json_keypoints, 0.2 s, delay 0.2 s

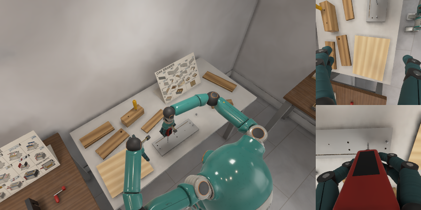R 471 80 179, 1 0 -100, -1 100 0, 35, tips 0 -27 144, 12 25 146, -12 26 146. L 420 332 336, 28 -23 -93, -96 -2 -28, 126, tips 0 80 143, 12 -79 144, -12 -79 144. Base. Camera -43 534 1403, 48 -35 -80, -61 -80 -2
{"right": {"points": [470.5, 80.7, 299.2, 471.7, 53.0, 179.3, 471.0, 107.8, 179.1], "thumb": [0.0, -26.7, 144.4], "index": [11.5, 24.8, 145.8], "middle": [-11.5, 25.7, 146.1]}, "left": {"points": [386.9, 359.0, 448.1, 350.1, 330.2, 315.6, 490.3, 332.8, 356.6], "thumb": [0.0, 79.8, 142.8], "index": [11.5, -79.2, 144.2], "middle": [-11.5, -79.2, 144.1]}, "base": [0.0, 0.0, 0.000]}

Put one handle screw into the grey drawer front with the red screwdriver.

{"right": {"points": [470.6, 80.7, 290.3, 471.7, 60.3, 170.4, 471.3, 100.5, 170.3], "thumb": [0.0, 16.3, 121.3], "index": [11.5, -11.2, 128.8], "middle": [-11.5, -9.6, 130.8]}, "left": {"points": [386.8, 358.9, 448.2, 350.0, 330.2, 315.7, 490.2, 332.7, 356.7], "thumb": [0.0, 80.5, 143.2], "index": [11.5, -79.1, 144.2], "middle": [-11.5, -79.0, 144.4]}}
